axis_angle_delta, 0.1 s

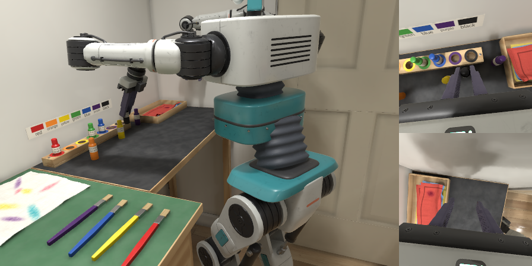R 619 -154 177, 14 -16 -98, -86 -50 -4, 60. L 563 242 91, 38 22 -90, 51 -86 0, 25. Base. Camera -541 647 397, 77 -54 -34, -59 -80 -5

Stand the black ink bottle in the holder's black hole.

right position: 0.1 0.0 0.0
left position: 3.9 0.6 0.3; rotation: 0.19 -0.64 -0.75 0.1; gripper: 2.2
base: 0.0 0.0 0.0
